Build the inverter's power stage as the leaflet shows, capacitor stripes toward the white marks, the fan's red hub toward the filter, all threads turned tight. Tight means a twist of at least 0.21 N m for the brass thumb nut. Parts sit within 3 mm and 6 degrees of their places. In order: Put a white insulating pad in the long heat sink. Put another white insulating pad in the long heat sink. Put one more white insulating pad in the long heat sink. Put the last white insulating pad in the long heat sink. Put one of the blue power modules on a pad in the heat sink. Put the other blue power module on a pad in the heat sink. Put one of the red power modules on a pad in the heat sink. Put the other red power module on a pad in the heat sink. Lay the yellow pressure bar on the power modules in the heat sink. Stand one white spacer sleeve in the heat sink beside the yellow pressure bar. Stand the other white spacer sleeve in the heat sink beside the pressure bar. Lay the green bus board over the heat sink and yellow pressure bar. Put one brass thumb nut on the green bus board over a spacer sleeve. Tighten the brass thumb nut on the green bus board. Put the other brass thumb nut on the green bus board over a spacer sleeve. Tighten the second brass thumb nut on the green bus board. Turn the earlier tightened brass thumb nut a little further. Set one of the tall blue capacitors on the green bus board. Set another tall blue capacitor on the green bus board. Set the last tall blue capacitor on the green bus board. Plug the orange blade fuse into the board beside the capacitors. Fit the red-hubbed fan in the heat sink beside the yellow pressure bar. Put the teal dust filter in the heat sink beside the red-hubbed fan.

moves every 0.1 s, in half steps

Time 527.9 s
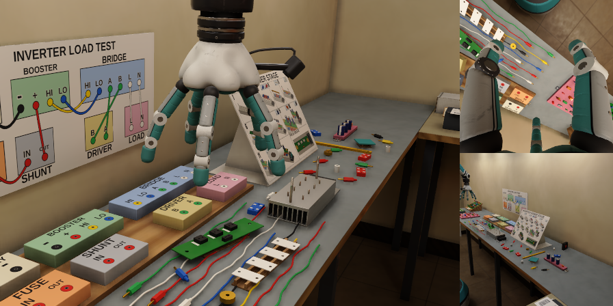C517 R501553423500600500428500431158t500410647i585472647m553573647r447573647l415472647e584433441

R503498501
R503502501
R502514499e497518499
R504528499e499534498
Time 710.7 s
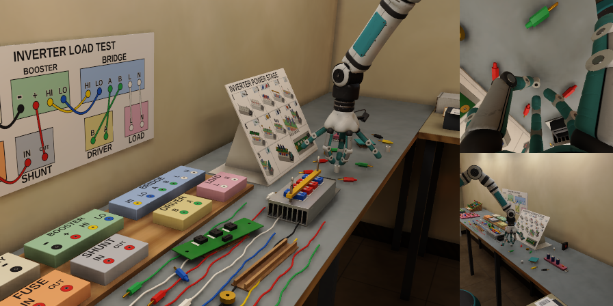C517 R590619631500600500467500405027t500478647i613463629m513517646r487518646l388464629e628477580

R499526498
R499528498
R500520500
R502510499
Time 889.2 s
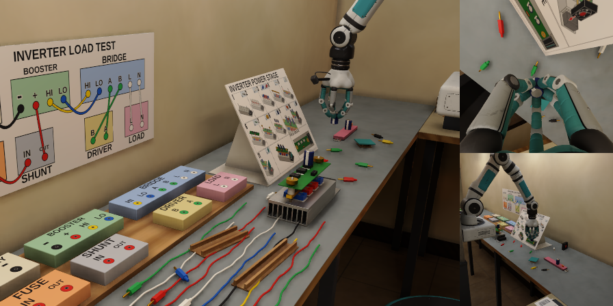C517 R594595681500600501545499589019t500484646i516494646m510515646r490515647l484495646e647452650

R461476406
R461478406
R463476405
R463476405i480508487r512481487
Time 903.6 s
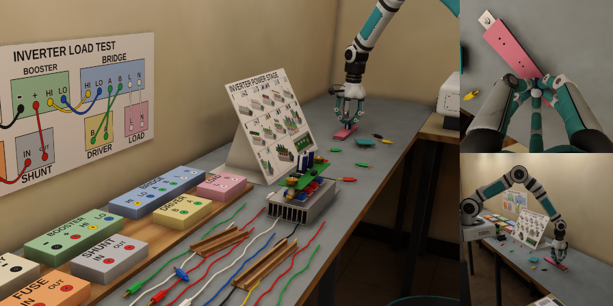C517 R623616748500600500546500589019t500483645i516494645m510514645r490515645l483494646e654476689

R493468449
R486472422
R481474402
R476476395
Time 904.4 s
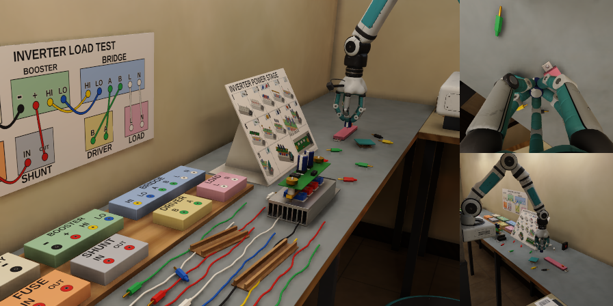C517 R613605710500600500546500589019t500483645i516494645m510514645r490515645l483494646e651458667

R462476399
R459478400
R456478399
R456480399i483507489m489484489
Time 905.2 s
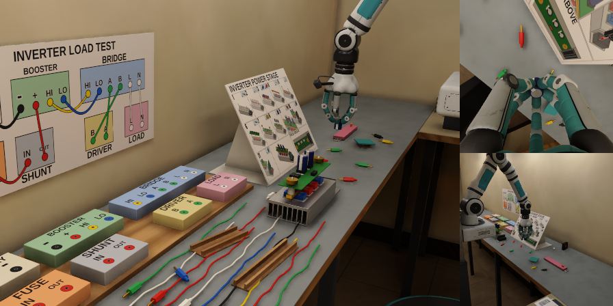C517 R594597666500600501546500589019t500483645i516494645m510514645r490515645l483494646e647450643

R453480402
R453478402
R454478404
R454478404
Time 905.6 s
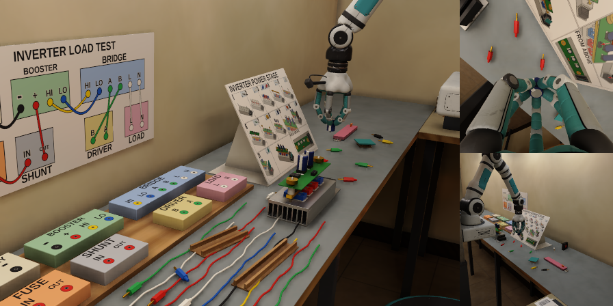C517 R584593645500600501546500589019t500483645i516494645m510514645r490515645l483494646e645449633

R455480402
R455480402
R458478403
R459478402
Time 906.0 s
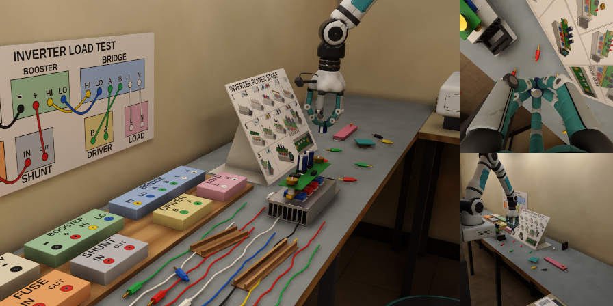C517 R574588623500600501546500589019t500483645i516494645m510514645r490515645l483494646e643450624

R461478399r510484489l518508488
R461478399
R463478401
R465480400
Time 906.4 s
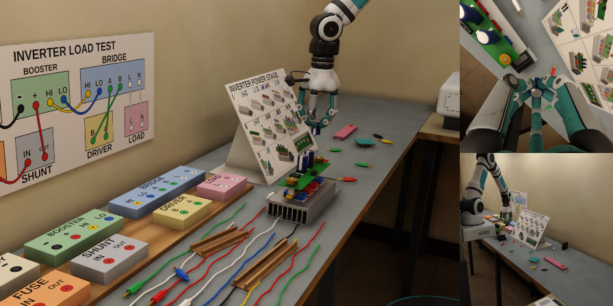C517 R565584601500600500546500589019t500483645i516495645m510514645r490515645l483495646e640453615

R466480397
R468482397
R468486397
R468492397
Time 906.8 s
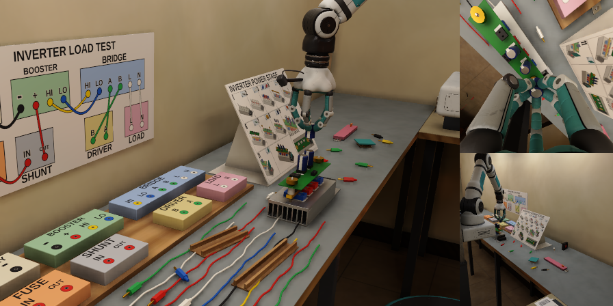C517 R557581578500600500546500589019t500483645i516495645m510514645r490515645l483495646e635458606

R466504397
R466516402
R467536421
R471550443
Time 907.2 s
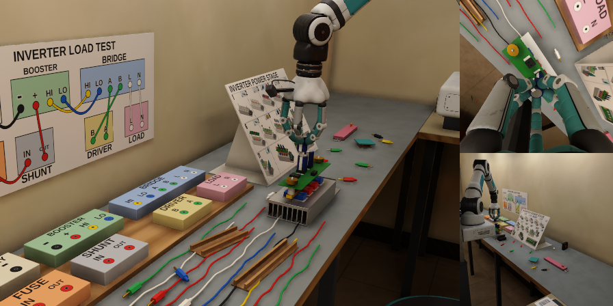C517 R550585557500600500546499589019t500483645i516495645m510514645r490515645l483495646e628468596

R479552468
R487542488
R495522498
hold
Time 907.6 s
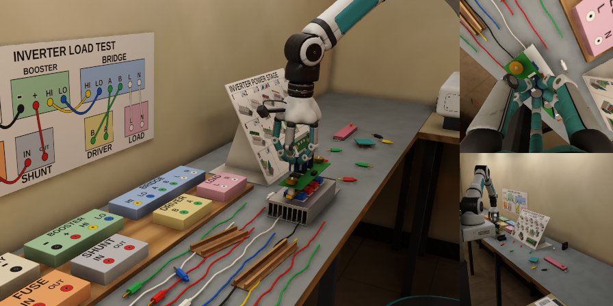C517 R546594553500600500546500589019t500483645i516495645m510514645r490515645l483495646e623476592

hold
hold
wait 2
R503498503
R504496505
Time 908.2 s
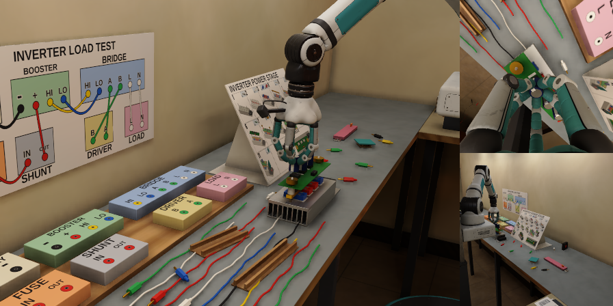C517 R546594553500600500546500589019t500483645i516495645m510514645r490515645l483495646e623476592

hold
hold
hold
R506498500501502502500t500518489i475510482m484476481r515477482l526511481
R510500498499504503500t500522486i471511478m482473476r518473477l530512476
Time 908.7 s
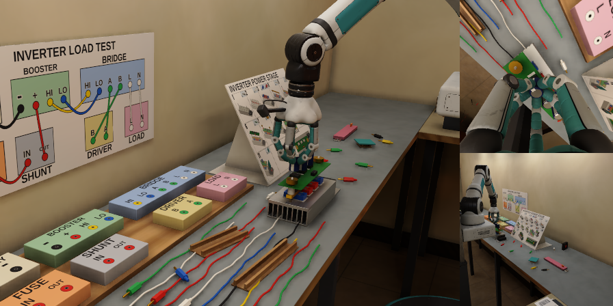C517 R546594553500600500546500589019t500483645i516495645m510514645r490515645l483495646e623476592

R508502499499502503500i471512477m481473475r518473476l531512475
R504502500
R503502501
R503504501
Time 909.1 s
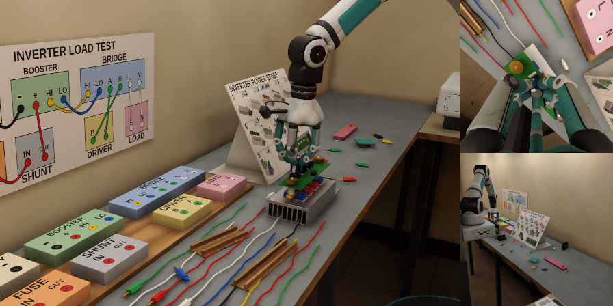C517 R547595553498600500547501588018t500484645i516495645m510514645r490514645l484495645e624475592

R503504501
R503506501
R503508501
R503510501
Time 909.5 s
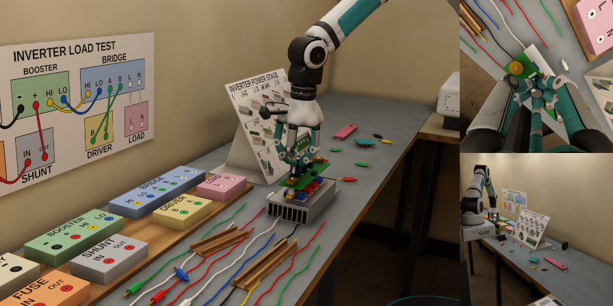C517 R547596553498600499547501588018t500484645i516495645m510514645r490514645l484495645e623476592

R503514503
R503516503
R503520503
R503522503t500522485i470510476m481473476r519473476l531510476
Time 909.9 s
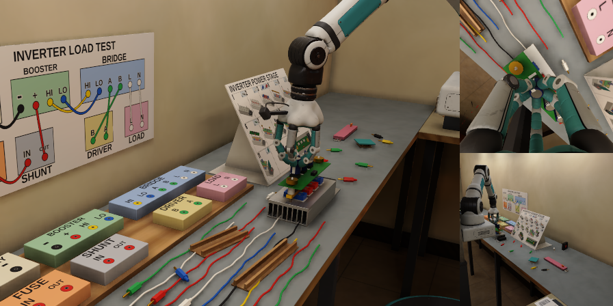C517 R547596553498600499547502588018t500484645i516495645m510514645r490514645l484495645e623476592

hold
hold
R503514503
R503508503
R503504503
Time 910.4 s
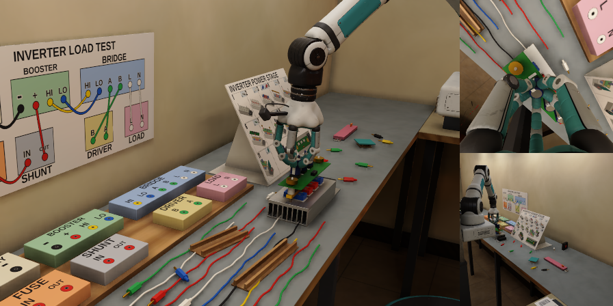C517 R547596553498600500547501588018t500484645i515495645m510514645r490514645l484494645e623476592

R503502503
hold
hold
Rt500531475i460513460m475465460r525465460l541514460
R503500501t500534470i457514453m473463453r527462453l544515453
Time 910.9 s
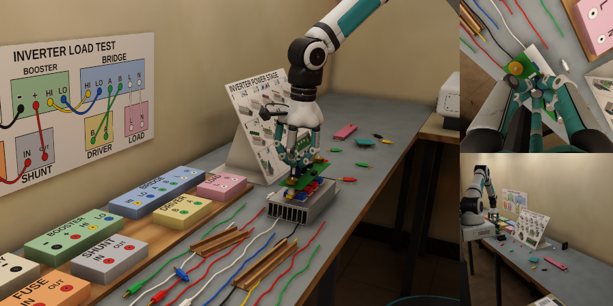C517 R547596553498600500547501588017t500484645i515495645m510514645r490514645l484494645e623476592

R503504501i457515452m473462452r527462452l544515452
R503506501
R503510503i457514453
R503514501
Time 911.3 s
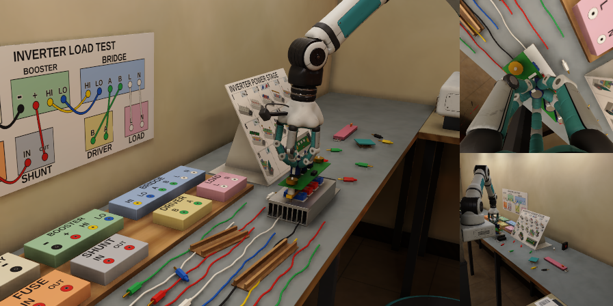C517 R547596553498600499547501588017t500485644i515495644m509514645r490515645l485495645e623476592

R503516503
R503520503
R503524503
R503526501
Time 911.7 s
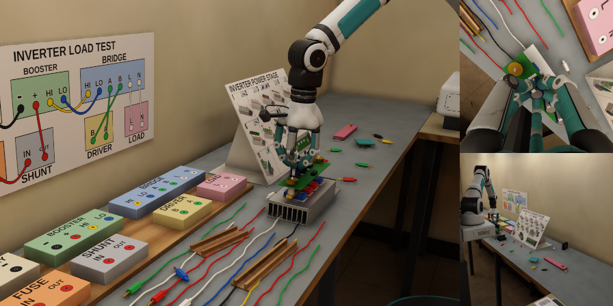C517 R547597553498600499547501588017t500485644i515495644m510514645r490515644l485495644e623477591

hold
R503520503
R503514503
R503506503
R503502503
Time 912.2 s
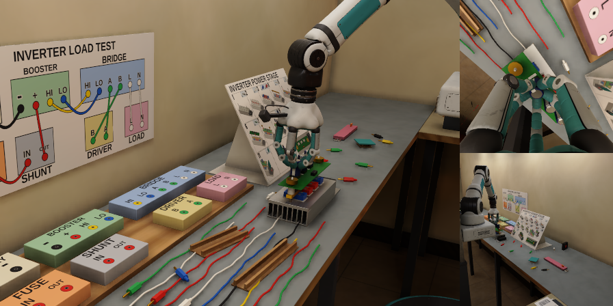C517 R547597553498600500547501588017t500485644i515495644m510514645r490515645l485495644e623477591

R503498503
hold
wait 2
Rt500527480i464512467m477468467r523468467l537512467
Rt500510494i485505491m491487491r509487491l515505491
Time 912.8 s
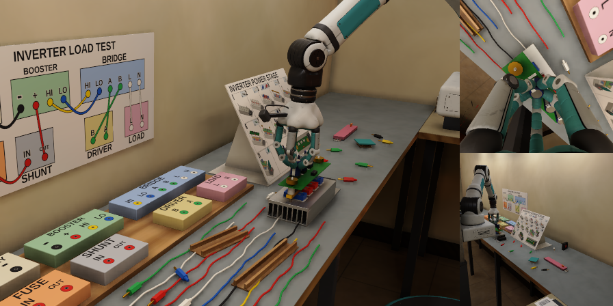C517 R547597553499600500547501588017t500484644i515495645m510514645r490515645l484495645e623476592

Rt500499500i499500500m500499500r500499500l501500500
R503498501i500501500m500501500r500501500l500501500
Rt500500499i500500499l500500499
Rm500500499r500500499
Rt500499499i501500499m501501499r499501499l499500499
hold
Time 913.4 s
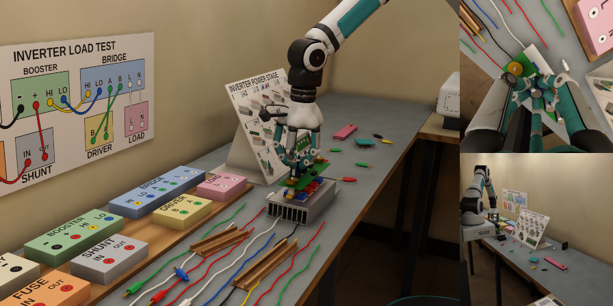C517 R547597553499600500547501588024t500481644i518493645m511517645r488517645l481493645e623476592

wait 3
Rt500497502i505499502m502503502r499502502l496499502
Rt500480508i527491508m512516507r489515507l482495506
Rt500458508i563480503m526536507r474535507l445482505
Rt500445502i579475487m535547501r466546501l425476492
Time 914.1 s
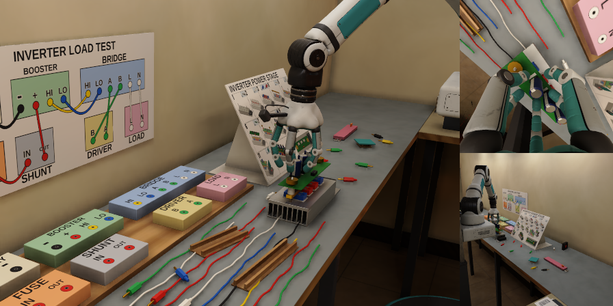C517 R547597553498600500547501588048t500468650i535488651m519527650r482526650l470490649e623476592

Rt500453495m529540495r470540495l430477480
Rt500470494l463488483
Ri513496491l485495490
Ri510497492l496499496
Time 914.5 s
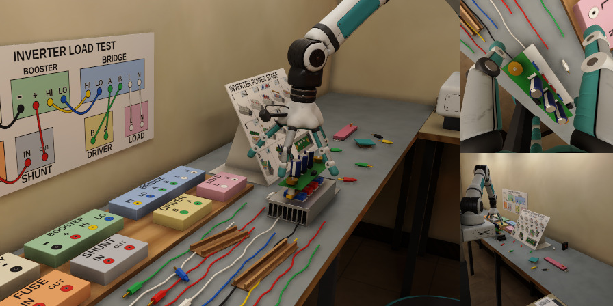C517 R547597553498600500547501588158t500411647i605466636m552572647r448571647l396466637e623476592

Rt500499499l494498495
R503488501t500509500i505498496m499497500r502498500l492497492
R503468503t500512500m496494500r504495500
R512454519t500511500m495492500r506492500
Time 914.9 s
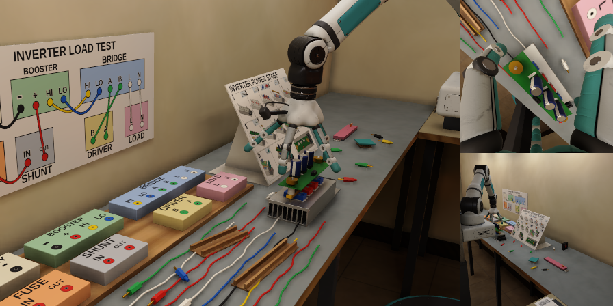C517 R547594553498600500547501588153t500418647i613463629m550569647r450569647l392464633e624475592

R525452542500502500500t500508499m494492499r506492499
R535460568500506500500t500506499m494492499r506492499
R541472587502510499500t500504500m494492500r506492500
R543484599502514499500t500505500m494492500r506492500
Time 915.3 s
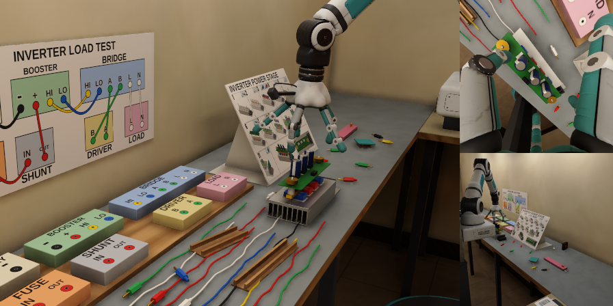C517 R553586566498600500551501586129t500427646i613463629m543559647r457559646l392464633e631464600

R544492601501518497500t500506500m494492500r506491500
R544496601503518497500t500507500m494491500r506491500
R542500602504518499500t500507500m493491500r507491500
R543502604504520499500t500507500m493491500r507491500
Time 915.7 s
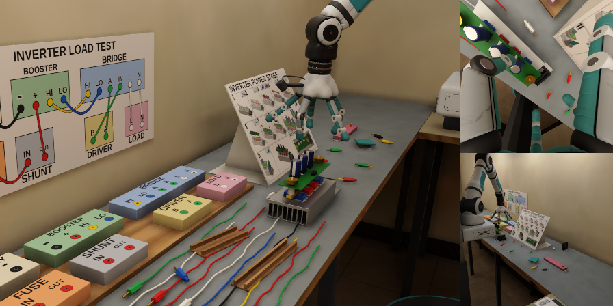C517 R562586588499600501562499579107t500435647i613463629m535548647r465548647l392464633e637456610

R543504604501522497500t500508500m493491500r507491500
R543506604501522497500t500508500m493491500r507490500
R543506604504522499500t500508500m493490500r507490500
R542508602504524499500t500509500m493490500r507490500
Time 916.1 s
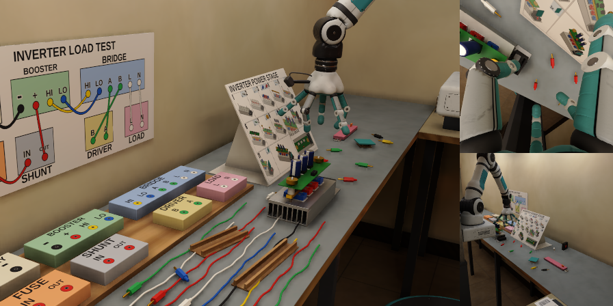C517 R571587611501600502574498567081t500445647i613463629m527537647r473537647l392464633e641452619

R542508602503524497500t500510500m493490500r507491500
R542508602503524497500t500510500m493491500r507491500
R542508602503524497500t500510500m493491500r507491500
R543510604503526497500t500511500m493491500r507490500
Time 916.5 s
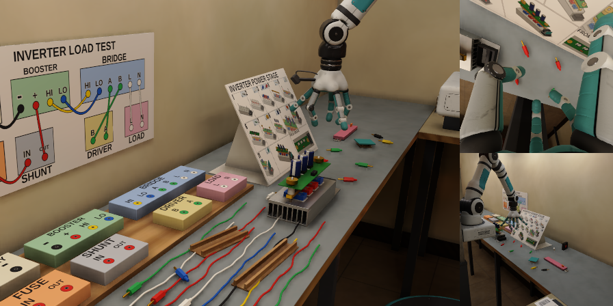C517 R578589630503600503584496554058t500456647i613463629m519527647r481527647l392464633e644450628

R543508604501526497500t500511500m497495500r503495500
R544508601501526497500t500511500m497495500r503495500
R544508601503526497500t500511500
R545508603503526497500t500503499m499498499r501498499l496499496
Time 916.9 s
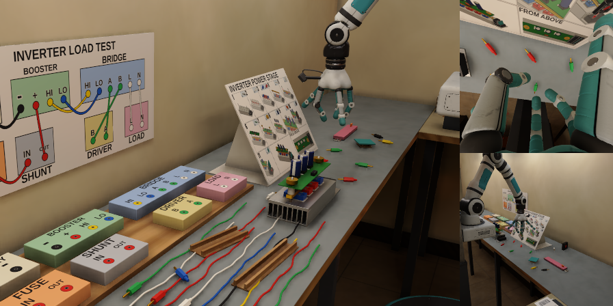C517 R588592655506600502594493534034t500472647i613463629m514519647r486519647l392464633e646450637

R545506603503526497500t500510495i499501501m493490495r507491495l497500497
R544508601501526497500t500502500i500500499m499499500r501500500l496499496
R544508601501526497500t500502502i501500499
R545508603503526497500t500500502
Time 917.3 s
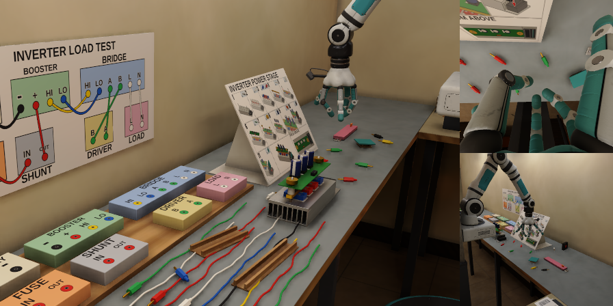C517 R597594677509600501598491515026t500477646i612464630m512516646r489517646l392465634e647451647

R545508603503526497500t500509495i498501502m495493496r505493496l497499497
R544510601501526497500t500501500i500500501m501501500r499500500l496499496
R544510601501524497500
R544512601501524497500l496499496
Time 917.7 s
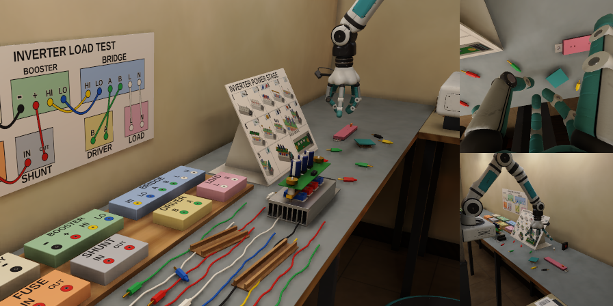C517 R606596700511599499599489496024t500479646i613464629m512516646r488516646l392465634e649455659

R544514601501524497500
R544516601501522497500
R543520599501522497500
R541522598501520497500l496499497
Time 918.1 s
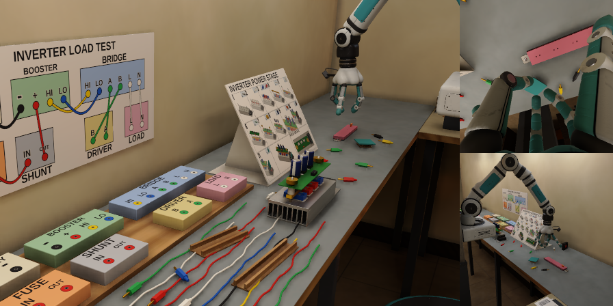C517 R615600722512599497597487478027t500478646i612464630m513518646r487517646l392465634e650461671

R541526598501520497500
R541530598501520497500l496499496
R538536597501518497500l497499497
R533542590499516498500
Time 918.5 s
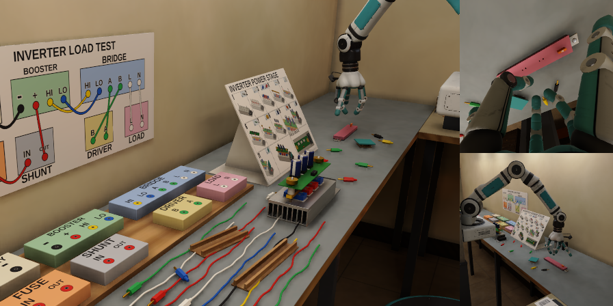C517 R623607743514599495592485465028t500478647i612464630m513518646r487517646l388464630e652472685

R528546583499514498500
R523542568502512499500
R516532547502508499500
R510520526502506499500
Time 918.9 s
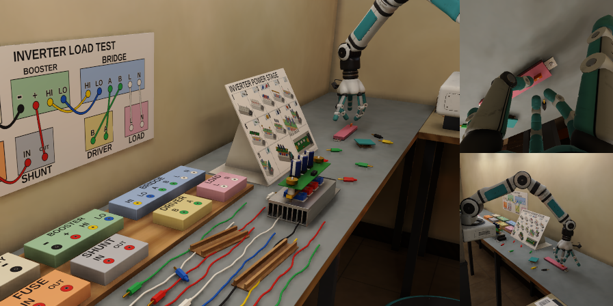C517 R628616759514599492589484456028t500478647i612464630m513518646r487517646l387464629e653486695

R504508509
hold
hold
hold
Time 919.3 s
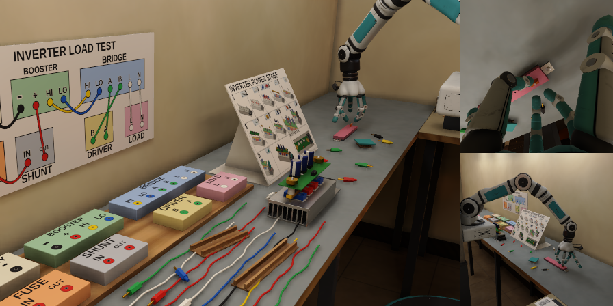C517 R629617760514599493588484455028t500478647i612464630m513518646r487517646l387464629e653487696

hold
hold
R499496496
hold
R500498496
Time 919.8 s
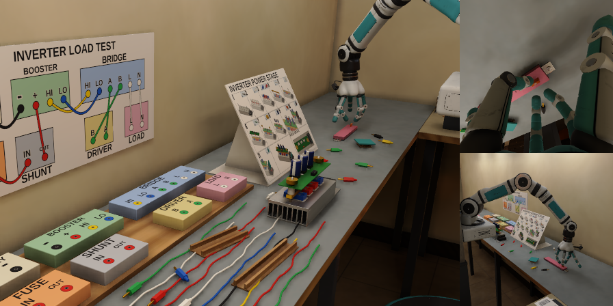C517 R628617760514599493588484455028t500478647i612464630m513518646r487517646l387464629e653487696

hold
hold
R500508500t500502500m499499500r501499500
R500518500t500505500m497496500r503497500
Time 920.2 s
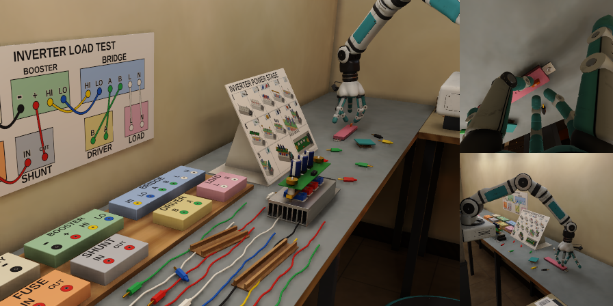C517 R628618760514599493588484455027t500479647i612464630m513518646r487517646l387464629e653488696

R500520500
R501516497t500504500m497496500r503496500
R501508497t500502499m499498499r501498499
Rt500506497i499500501m497496498r503496498l503501503
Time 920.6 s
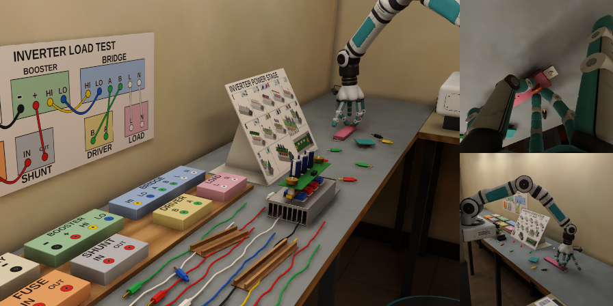C517 R628622760514599493588484455016t500484646i612464630m510513646r491513646l387464629e652490697

Rt500501500i501499499m499500500r500499500l500499500
Rt500503499i500500499m498498499r501498499l501500501
Rt500498502i501500498m501501501r499501501l499499499
Rt500502501m499498501r501498501l499500499
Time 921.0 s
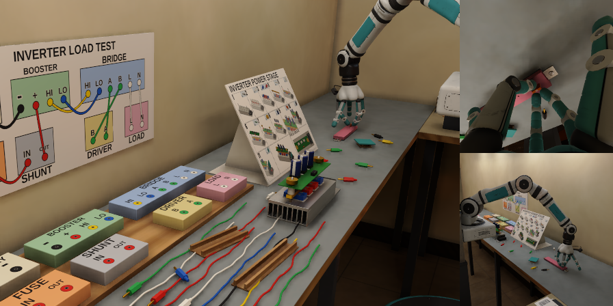C517 R628622760514599493588484455013t500486646i611464630m509512646r491512646l388463630e652490697

Rt500503501m499498501r502498501
Rt500505500m498496500r503497500
Rt500505500m497496500r503496500
Rt500505500m497496500r503496500
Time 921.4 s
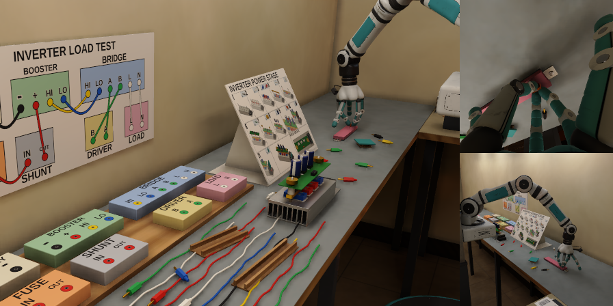C517 R628622760514599493588484455006t500491647i612464629m507510647r493510647l389464631e652490697

Rt500501499m499499499r501499499
Rt500504497i500500501m497496497r503496497l499500499
Rt500509494i498500503m495493494r505493494l502501502
Rt500511493i495501504m494492494r506492494l506502505
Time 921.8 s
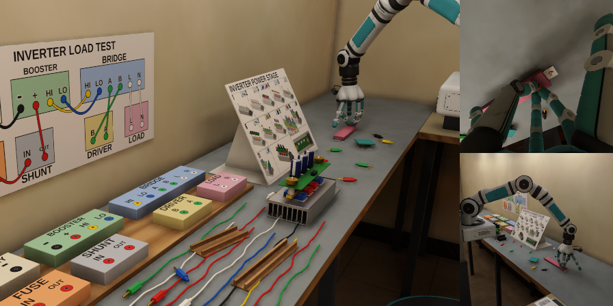C517 R628622760514599493588484455004t500491646i612464630m507508646r494508646l390465632e652490697

Ri494502505l507502506
Ri494502505l507502505
Ri494502505l506502504
Ri494502505l505501503
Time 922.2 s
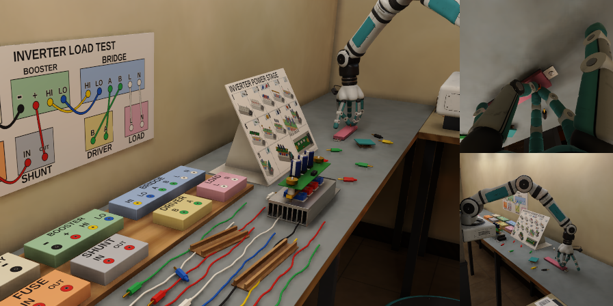C517 R628622760514599493588484455003t500492646i604466636m506508646r494508646l399467639e652490697

Ri494502504l506502504
R501496497i494502504l507502504
R494484496501498502500i494502504
R486472491500494500500i493502504l504501502
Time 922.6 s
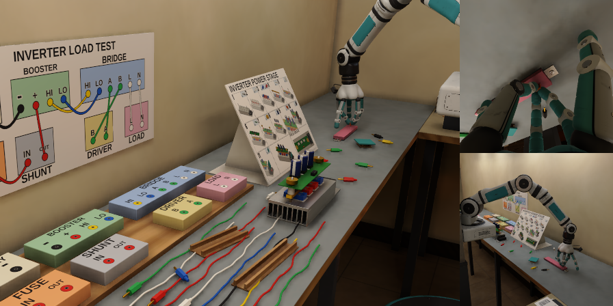C517 R627620760514599493589485456003t500492646i597468641m506508646r494508646l406469643e652489697

R466470473500486500500l504501502
R448472450500480500500
R444470428502472499500i496501502l503501501
R452472411502468499500
